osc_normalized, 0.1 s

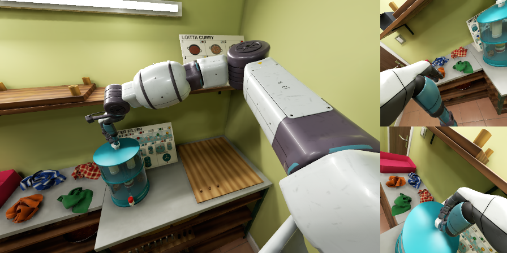R 749 -36 372, 1 1 -100, 96 26 1, 6, tips 21 44 153, 33 69 154, 9 72 154. L 549 372 286, 0 0 -100, -100 0 0, 119, tips 21 13 152, 30 -130 154, 6 -130 154. Base. Head -33 31. Camera 115 -49 763, 72 -47 -51, -55 -84 0

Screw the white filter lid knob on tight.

[-0.004, 0.001, 0.002, 0.001, 0.002, -0.286, 0.87, 0.000, 0.000, 0.000, 0.000, 0.000, 0.000, 0.000, 0.000, 0.000, 0.000, 0.000, 0.000, 0.000, 0.000, 0.000, -1.00, 0.000, 0.000, 0.000, 0.000, 0.000, 0.000, 0.000, 0.000, 0.000, 0.000, 0.000, 0.000, 0.000, 0.000]
